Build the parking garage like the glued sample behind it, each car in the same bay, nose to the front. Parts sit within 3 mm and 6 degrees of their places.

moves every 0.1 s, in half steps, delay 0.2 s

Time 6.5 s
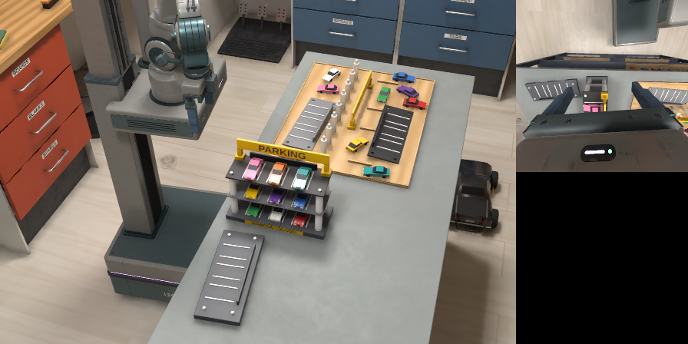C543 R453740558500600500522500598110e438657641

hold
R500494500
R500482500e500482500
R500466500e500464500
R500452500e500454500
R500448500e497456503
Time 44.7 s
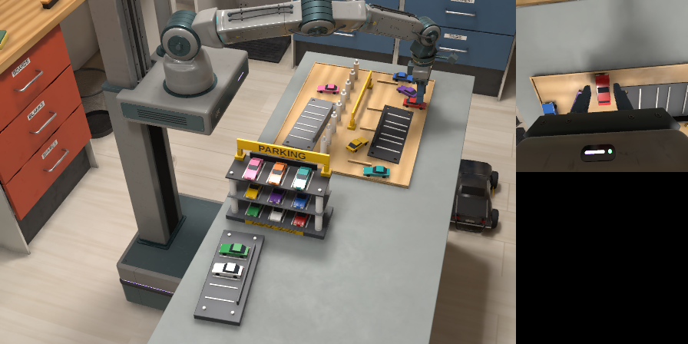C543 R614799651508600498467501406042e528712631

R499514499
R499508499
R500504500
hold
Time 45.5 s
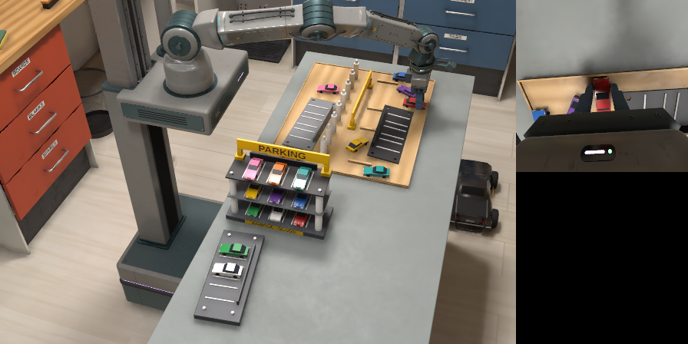C543 R614804651509600498468501405030e529716632

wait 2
R499482499
R496462493500504500500
R477444469500514500500
R455438443500526500500
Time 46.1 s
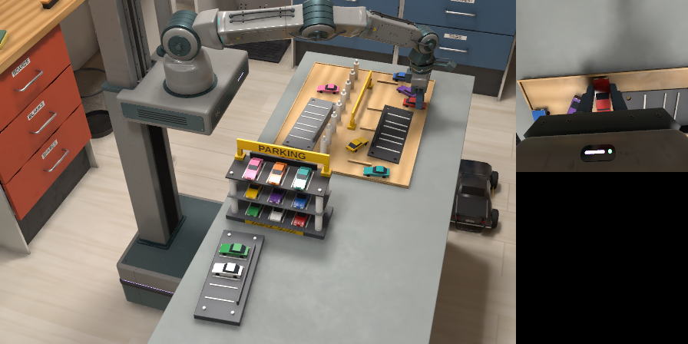C543 R614803651509600498468501405029e529715632

R437436419500536500500
R424440409500544500500
R418446404500546500500
R417446402500546503500e437412441
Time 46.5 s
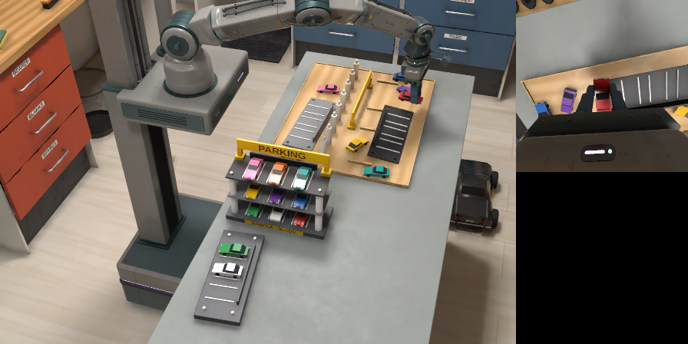C543 R607791641509600496453501412029e523698622

R418444401500546503500
R419444402501546501500
R419442405500546500500
R419442405499546501500
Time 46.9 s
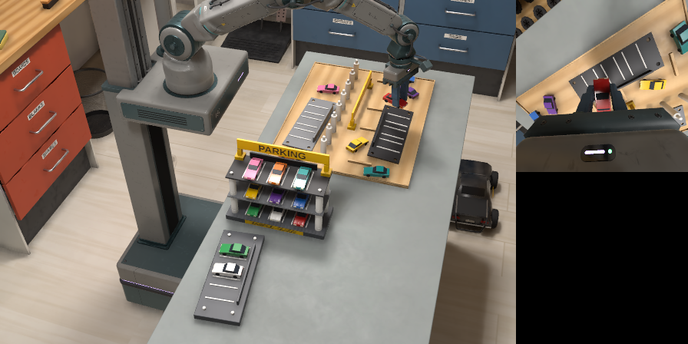C543 R590780621507600493427501432029e510678611

R421440404499546501500
R421442404501546501500
R419442402501546501500
R419444405500546500500
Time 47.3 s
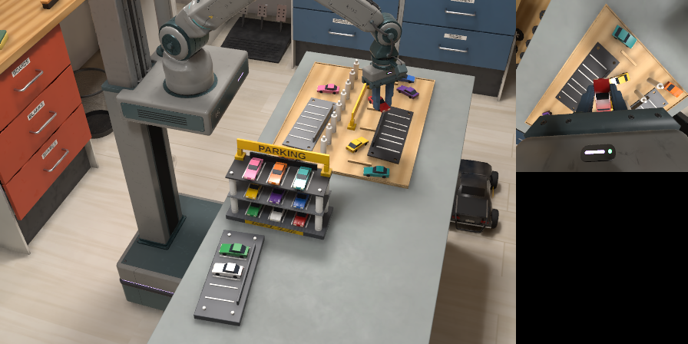C543 R573768601505599491409501459029e495663605

R419444405499546501500
R418448404499546501500
R417452402500546500500
R418456401500546500500
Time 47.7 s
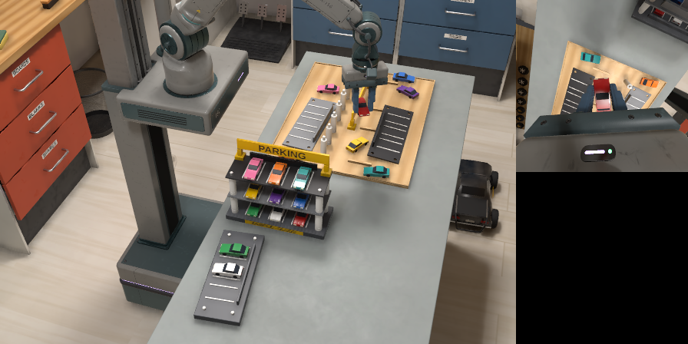C543 R556756581502600490400501491029e481654603

R417460399500548500500
R417466399500548500500
R414474399500548500500
R412482398499548501500
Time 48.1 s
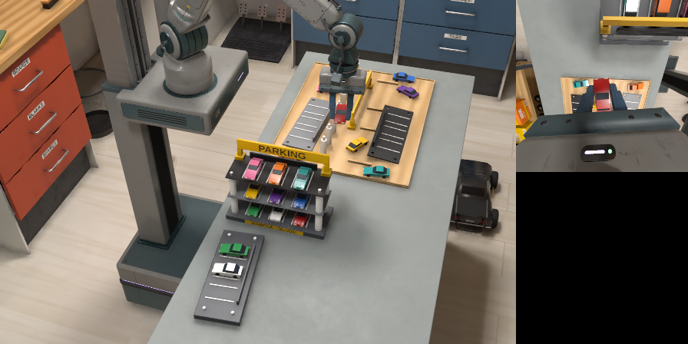C543 R539747561499600490403501525029e469648602

R414492397499550501500
R414500397500550500500
R414510397500550500500
R411520397500548500500
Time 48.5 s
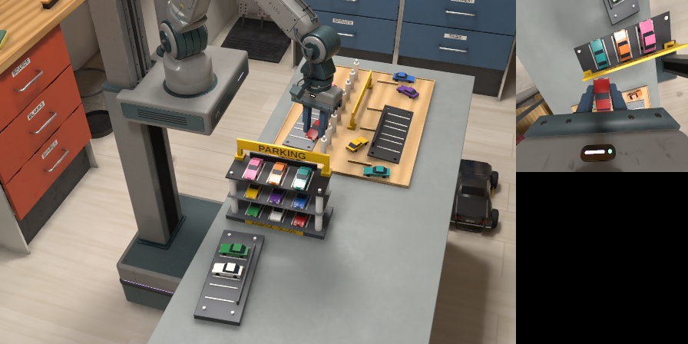C543 R518743537495600491420501560029e462649596

R414532399499548501500
R417538402499548501500
R419546405499546501500
R421554406499544499500
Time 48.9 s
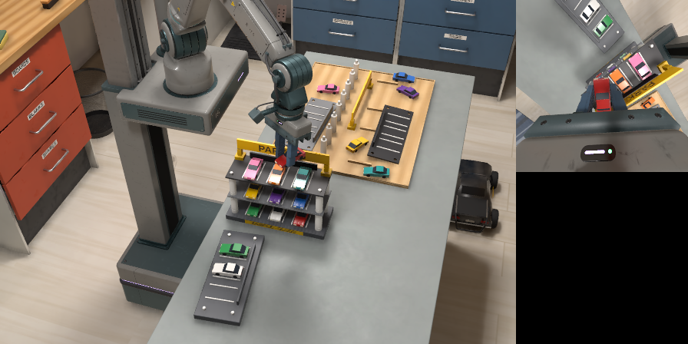C543 R502747518493600494443501582029e460653588

R422562408499544499500
R424568409499544499500
R427572412497542500500
R429576415497540500500
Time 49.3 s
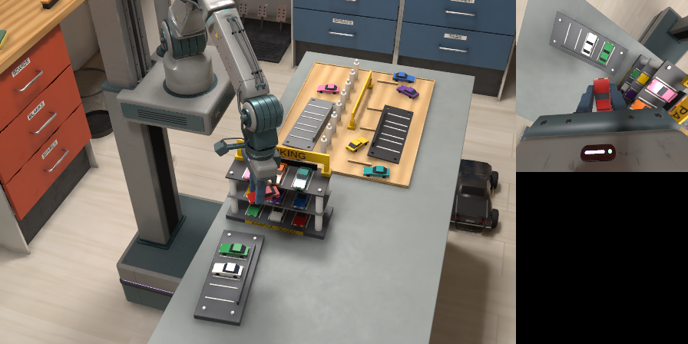C543 R485758499491600497472501596029e459663575

R434580422499538501500
R440586427500534500500
R448592436499530499500
R453592446497528500500
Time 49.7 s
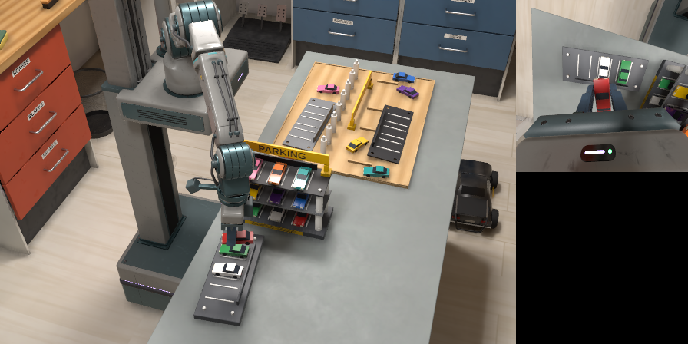C543 R469776480490600499505501600029e455685557

R470576465497518500500
R488554483500508500500
R499528496500502500500
R500514500
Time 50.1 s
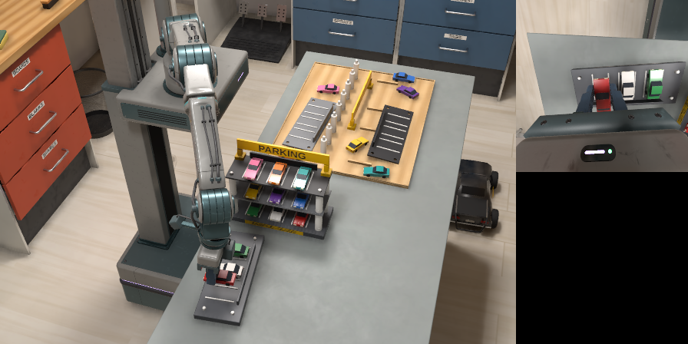C543 R460792470491600501521501598029e453699550

hold
hold
hold
hold
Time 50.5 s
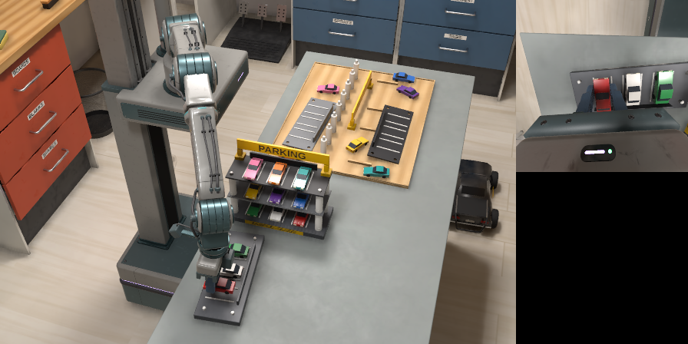C543 R460796470491600501522501598029e453703549

hold
R501516501
R501530501500500497500
R501530501
R500518500
R501510501
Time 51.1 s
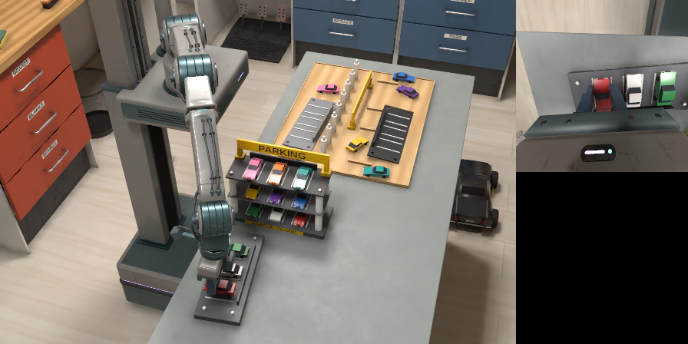C543 R460799470491600501521501598029e453705549

R500506500
R500504500
hold
hold
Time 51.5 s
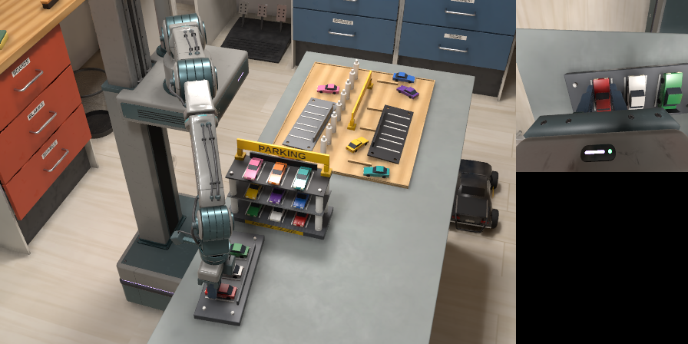C543 R460802470492600501522501598029e452706548

R500500500501500499515
R500500500501500499513
R499500501500500500500
hold
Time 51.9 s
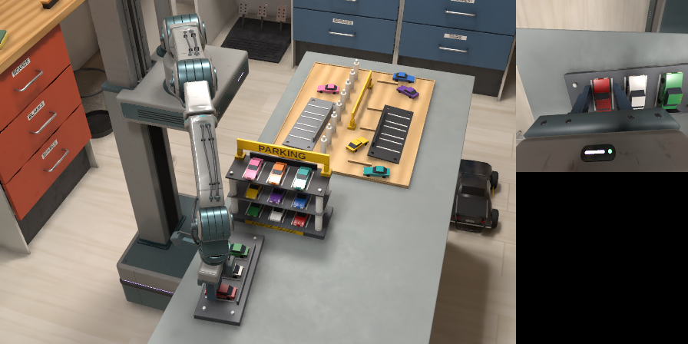C543 R460802470493600501522501598044e452707548

hold
hold
R500482500
R503462506
R513432521
